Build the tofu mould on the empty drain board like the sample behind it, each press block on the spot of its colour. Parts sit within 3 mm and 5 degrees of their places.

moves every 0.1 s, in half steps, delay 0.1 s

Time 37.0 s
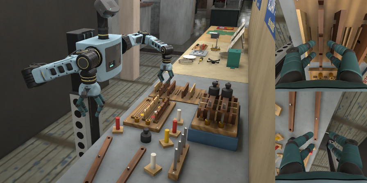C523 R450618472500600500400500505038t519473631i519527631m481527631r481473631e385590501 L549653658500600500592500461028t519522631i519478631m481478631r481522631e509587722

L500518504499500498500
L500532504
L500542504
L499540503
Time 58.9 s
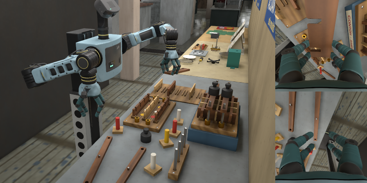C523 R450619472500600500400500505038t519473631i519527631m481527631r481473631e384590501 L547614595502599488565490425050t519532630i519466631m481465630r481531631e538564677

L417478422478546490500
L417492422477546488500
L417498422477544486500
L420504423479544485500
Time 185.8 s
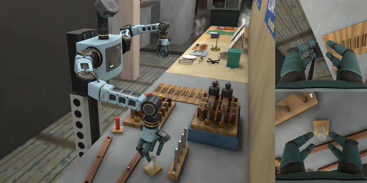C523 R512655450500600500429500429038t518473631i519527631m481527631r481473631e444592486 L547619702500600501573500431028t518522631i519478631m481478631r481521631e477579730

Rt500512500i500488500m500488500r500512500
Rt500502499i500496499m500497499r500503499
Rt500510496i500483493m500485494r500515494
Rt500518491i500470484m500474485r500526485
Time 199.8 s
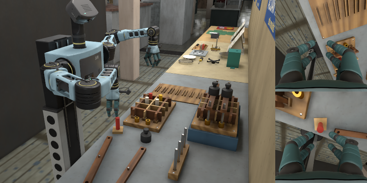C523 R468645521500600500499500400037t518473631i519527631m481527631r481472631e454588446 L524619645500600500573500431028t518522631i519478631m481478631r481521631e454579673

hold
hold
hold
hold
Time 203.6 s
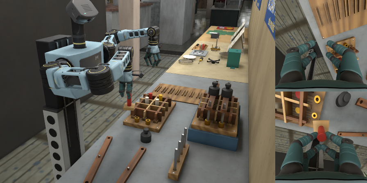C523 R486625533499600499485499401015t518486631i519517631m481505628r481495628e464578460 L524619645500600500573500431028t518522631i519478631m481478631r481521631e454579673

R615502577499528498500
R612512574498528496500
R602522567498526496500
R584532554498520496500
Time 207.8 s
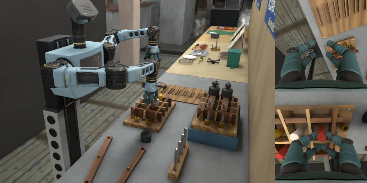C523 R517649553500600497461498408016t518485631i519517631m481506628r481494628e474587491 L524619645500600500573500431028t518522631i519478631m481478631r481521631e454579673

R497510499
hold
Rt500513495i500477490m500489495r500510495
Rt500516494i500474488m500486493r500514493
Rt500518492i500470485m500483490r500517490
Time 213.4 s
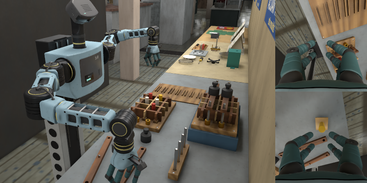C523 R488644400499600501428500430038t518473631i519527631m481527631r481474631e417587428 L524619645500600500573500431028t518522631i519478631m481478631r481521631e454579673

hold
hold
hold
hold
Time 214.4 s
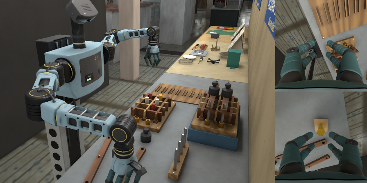C523 R488649399500600500428500430038t518473631i519527631m481527631r481474631e418588428 L524619645500600500573500431028t518522631i519478631m481478631r481521631e454579673

R498536501
R498528501
R498516501
hold
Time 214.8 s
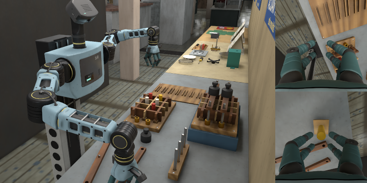C523 R488655399499600500428500430038t518473631i519527631m481527631r481474631e418590428 L524619645500600500573500431028t518522631i519478631m481478631r481521631e454579673

hold
hold
hold
Rt500512500i500488500m500489500r500512500
hold
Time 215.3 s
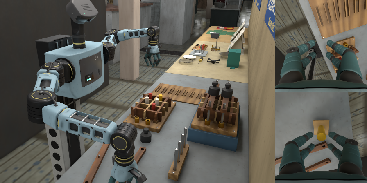C523 R488656399500600500428500430038t518473631i519527631m481527631r481474631e418591428 L524619645500600500573500431028t518522631i519478631m481478631r481521631e454579673

Rt500512500i500488500m500489500r500512500
Rt500501500i500497500m500497500r500502500
Rt500509496i500485494m500488495r500513494
Rt500518491i500472485m500476487r500525486
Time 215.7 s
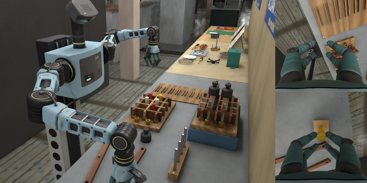C523 R488655399500600500428500430019t518483632i519518632m481516631r481485631e418591428 L524619645500600500573500431028t518522631i519478631m481478631r481521631e454579673

Rt500524487i500465478m500469481r500531480
Rm500478485r500522485
R498492501t500524488i500464478m500477485r500522485
R498480501t501521490i500467481m500480488r500519488
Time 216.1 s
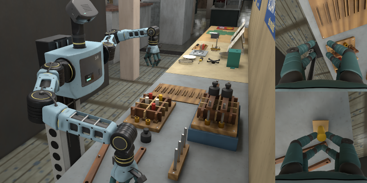C523 R488656399500600500428500430015t518485630i519516631m481506626r481496626e418591428 L524619645500600500573500431028t518522631i519478631m481478631r481521631e454579673

R500454504t501515494i500475488m500488494r500512494
R500424511t500510497i500482493m500495499r500505499
R503402532500498500500
R503392558500496500500t500512496i500480492m500492497r500508497e484464498
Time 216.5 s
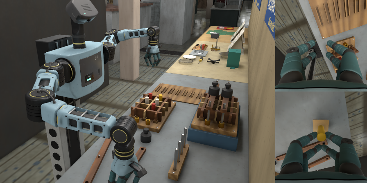C523 R488648400500600500428500430016t519484630i519517631m481507627r481495627e418589428 L524619645500600500573500431028t518522631i519478631m481478631r481521631e454579673

R505396585500494500500t500515494i500476489m500488494r500511494e482466499
R507408608500492500500t500518492i500473486m500485491r500515491e487472499
R508426627501490502500t500520491i500469483m500482489r500518489e492476501
R508442638501490502500t500522490i500466481m500479487r500520487
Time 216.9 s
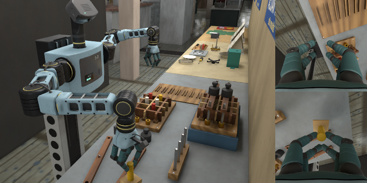C523 R490632413500600499431500428015t519485630i519517631m481506627r481495627e415584428 L524619645500600501573500431028t518522631i519478631m481478631r481521631e454579673

R509456644501490502500t500523488i500464477m500477484r500523484
R510468646501490502500
R509476648501490502500
R509482650503488501500m500477485
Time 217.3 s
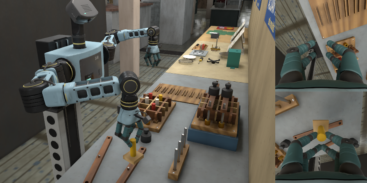C523 R491625435500600498435499424015t519485630i519516631m481506627r481496627e415581428 L524619645500600500573500431028t518522631i519478631m481478631r481521631e454579673

R510488652503488501500
R510492652503488501500
R510496652501490502500
R510500652501490502500e574486525
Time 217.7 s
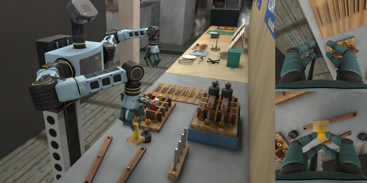C523 R494623458499600498439498420015t519485630i519516631m481506627r481496627e423580430 L524619645500600500573500431028t518522631i519478631m481478631r481521631e454579673

R510500652502490499500e582482535
R510500652502490499500
R510500652502490499500
R508500653503488501500
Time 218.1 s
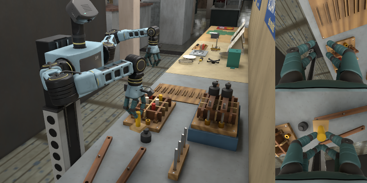C523 R496623482499600498444498417015t519485630i519516631m481506627r481496627e435577434 L524619645500600500573500431028t518522631i519478631m481478631r481521631e454579673

R510500652503488501500
R510500652503488501500
R510500652502490499500
R508500651502490499500
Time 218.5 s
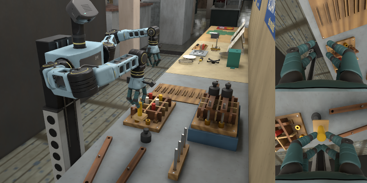C523 R498623505499600498449497414015t519485630i519516631m481506627r481496627e450575445 L524619645500600501573500431028t518522631i519478631m481478631r481521631e454579673

R508500651500490500500
R508500651500490500500e573486615
R510502652502490499500e565488622
R510502652502490499500
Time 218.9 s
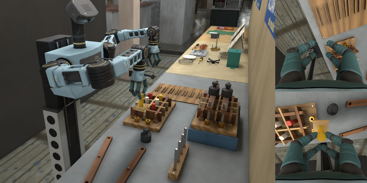C523 R500623529498600497454497411015t519485630i519516631m481506627r481496627e463574461 L524619645500600501573500431028t518522631i519478631m481478631r481521631e454579673

R508508647502488499500
R508518636502490499500
R504532611502492499500t500522490i501463477
R503546579
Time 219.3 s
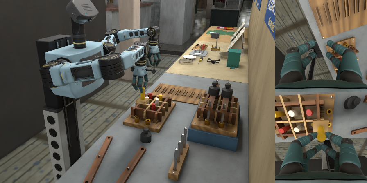C523 R502625551498600497459496409015t519485630i519516631m481506627r481496627e471573481 L524619645500600500573500431028t518522631i519478631m481478631r481521631e454579673

R501548549
R499544524
R498530510502498499500
Rt500520490i501466479m500480487r500520487
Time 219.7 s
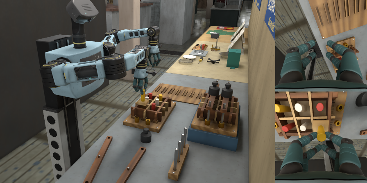C523 R503632560498600497460497408015t519485630i519516631m481506627r481496627e473576490 L524619645500600500573500431028t518522631i519478631m481478631r481521631e454579673

Rt500514494i501474486m500488493r500512493
Rt500509497i501481492m500495498r500505498
Rt500510497i501481492
Ri501481492m500494497
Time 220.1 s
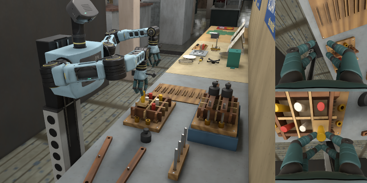C523 R503634560498600497461497408016t519484631i519516631m481507627r481495627e474577490 L524619645500600500573500431028t518522631i519478631m481478631r481521631e454579673

Ri501481492r500506497
Ri501481492
Ri502481492
Ri502481492
Ri502481492
R497500499501500497500i502481492
R497500497503498497500i502481492
R496502495506498498500i502481492
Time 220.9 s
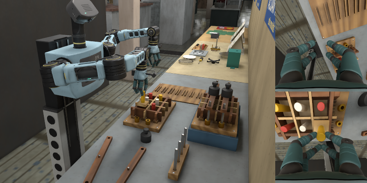C523 R503634560498600498461497408016t519484631i519516631m481507627r481495627e474577490 L524619645500600500573500431028t518522631i519478631m481478631r481521631e454579673

R496502495506498498500i502481492
R496502495506498498500i502482492
R497504497i502482492
R497504497i502481492
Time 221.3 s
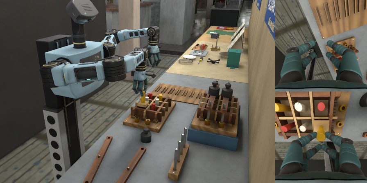C523 R502634559500600500462500408016t519484631i519516631m481507627r481495627e474577488 L524619645500600500573500431028t518522631i519478631m481478631r481521631e454579673

R497506497i502481492
R497508499i502481492
R497510499i502482492
R497512499i502482492
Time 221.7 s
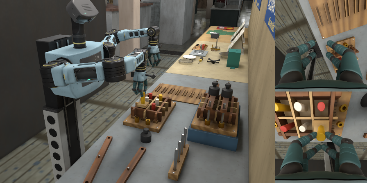C523 R502635559500600501462501407016t519484631i519516631m481507627r481495627e473578487 L524619645500600500573500431028t518522631i519478631m481478631r481521631e454579673

R497514499i502482492
R497514499i502481492
R497514499i502482492
R497514499i502482492
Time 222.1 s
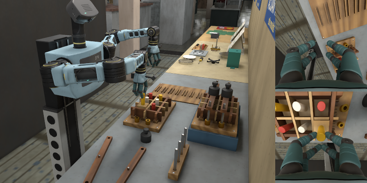C523 R502638559500600501462501407016t519484631i519516631m481507627r481495627e474579487 L524619645500600500573500431028t518522631i519478631m481478631r481521631e454579673

R497514499i502482492
R497514499i502482492
R497514499i502482492
R497514499i502482492
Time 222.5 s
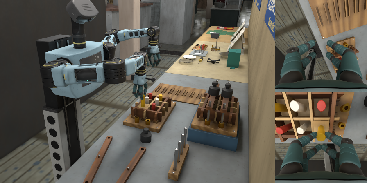C523 R502640559500600501462501407016t519484631i519516631m481507627r481495627e474580488 L524619645500600500573500431028t518522631i519478631m481478631r481521631e454579673

R497514497i502482492
R497514497i502482492
R497514497i502482492
R497514499i502482492
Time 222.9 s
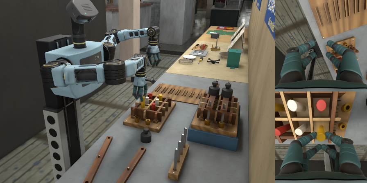C523 R502642559500600501462501407016t519484631i519516631m481507627r481495627e474581487 L524619645500600500573500431028t518522631i519478631m481478631r481521631e454579673

R497514499i502482492
R497514499i503482492
R497514499i503482492
R497514499i503482492
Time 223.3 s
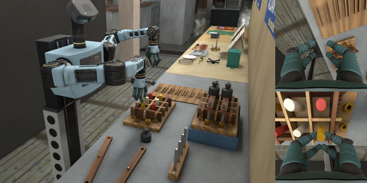C523 R502645559500600501462501407016t519484631i519516631m481507627r481495627e474582488 L524619645500600500573500431028t518522631i519478631m481478631r481521631e454579673

R497514499i503482492
R497514499i503482492
R497514499i503482492
R497514499i503482492
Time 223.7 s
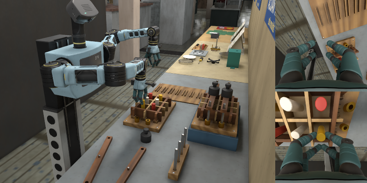C523 R502647559500600501462501407016t519484631i519516631m481507627r481495627e474583488 L524619645500600500573500431028t518522631i519478631m481478631r481521631e454579673

R497514499i503482492
R497510499i503482492
Ri503482492
Ri503482492
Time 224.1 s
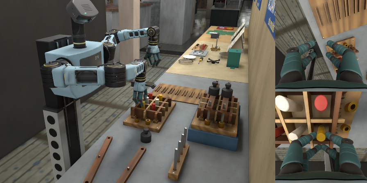C523 R502650559500600501462501407016t519484631i519516631m481507627r481495627e474584488 L524619645500600500573500431028t518522631i519478631m481478631r481521631e454579673

Ri503482492
Rt500513495i503480491m500492496r500508496
Rt500515494i503476489m500488494r500511494
Rt500518492i503473486m500485491r500515491
Rt500509497i502486494m500492496r500507496
Rt500499500i500501500m500501500r500499500
Rt500497500i500502500m500503500r500497500
Rt500496500i500504500m500505500r500496500
Rt500495500i500505500m500508501r500490501
R497500499t500495500i500505500m500510503r500489503
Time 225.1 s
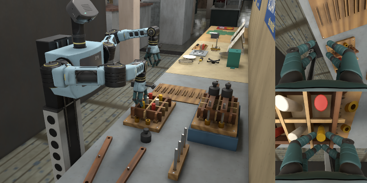C523 R502650559500600501462501407020t519482631i519518631m481509627r481493627e474585488 L524619645500600500573500431028t518522631i519478631m481478631r481521631e454579673

Rt500498500i500502500m500509503r500489503
Rm500507502
R497492499r500495501
R497480499m500503501r500497501
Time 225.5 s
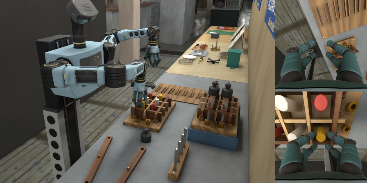C523 R502650559500600501462501407029t519477631i519523631m481519630r481481630e474585488 L524619645500600500573500431028t518522631i519478631m481478631r481521631e454579673

R498458494
R498432486
R500414463500502500500
R500408433500504500500
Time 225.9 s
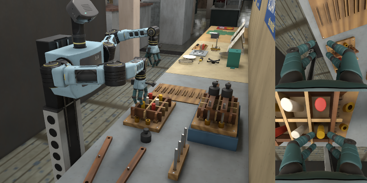C523 R503645559500600501462501407029t519478631i519523631m481522631r481478631e474582487 L524619645500600500573500431028t518522631i519478631m481478631r481521631e454579673

R501416404500506500500
R501430380500506500500
R502446367498508501500
R503460358499508503500
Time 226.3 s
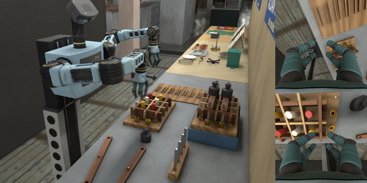C523 R503631546501600502460502408029t519478631i519523631m481522631r481478631e471576475 L524619645500600500573500431028t518522631i519478631m481478631r481521631e454579673

R504470355499508503500
R503478353498508501500
R502486351498510501500
R502492351498510501500
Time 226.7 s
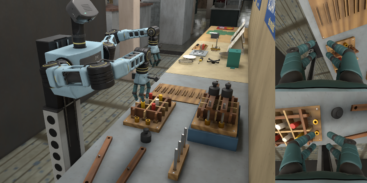C523 R504626524501600502456502410029t519478631i519523631m481522631r481478631e462575459 L524619645500600500573500431028t518522631i519478631m481478631r481521631e454579673

R504496351498510501500
R504498351498508501500
R504500351498508501500
R503500349498508501500
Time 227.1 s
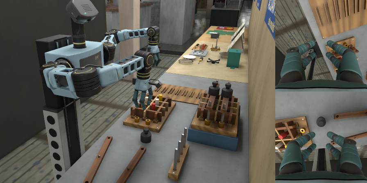C523 R505625504501600501452502412029t519478631i519523631m481522631r481478631e451576445 L524619645500600500573500431028t518522631i519478631m481478631r481521631e454579673

R503500349498510501500
R503500349498510501500
R502502351498510501500
R502502351498508501500e452502475
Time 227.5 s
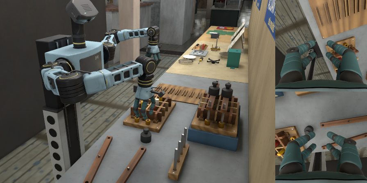C523 R506625477500600501447501415029t519478631i519523631m481522631r481478631e441578437 L524619645500600500573500431028t518522631i519478631m481478631r481521631e454579673

R502500351498508501500
R504498351497508499500
R504500351497508499500
R505500352497508499500
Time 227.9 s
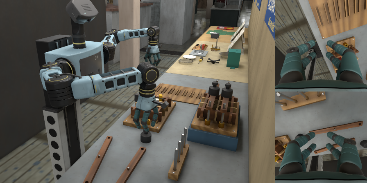C523 R507625454500600501443501418029t519478631i519523631m481522631r481478631e434579434 L524619645500600500573500431028t518522631i519478631m481478631r481521631e454579673

R504504355497510499500
R502506362
R502514377497508499500
R501524400
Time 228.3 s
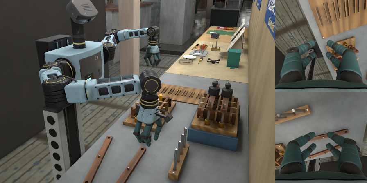C523 R508625431500600501439501420029t519478631i519523631m481522631r481478631e432580433 L524619645500600500573500431028t518522631i519478631m481478631r481521631e454579673

R500530428497504499500
R499530457
R500524478
hold
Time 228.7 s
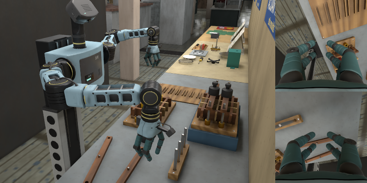C523 R509629417500600501437501422029t519478631i519523631m481522631r481478631e434581433 L524619645500600500573500431028t518522631i519478631m481478631r481521631e454579673

hold
hold
hold
B500501501
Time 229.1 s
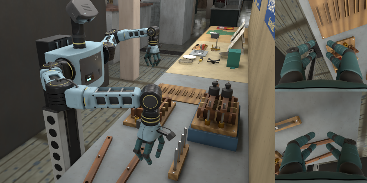C523 R509631416500600500437500422029t519478631i519523631m481522631r481478631e434582433 L524619645500600500573500431028t518522631i519478631m481478631r481521631e454579673

B499508510
B496520526
B494534544
B492544556
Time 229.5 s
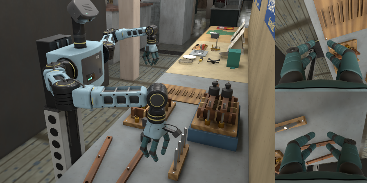C523 R514632421500600501440501420029t519478631i519523631m481522631r481478631e439582438 L521618651500600501575501434028t518522631i519478631m481478631r481521631e451579678

B490548561
B490546560
B492540551
B495529537
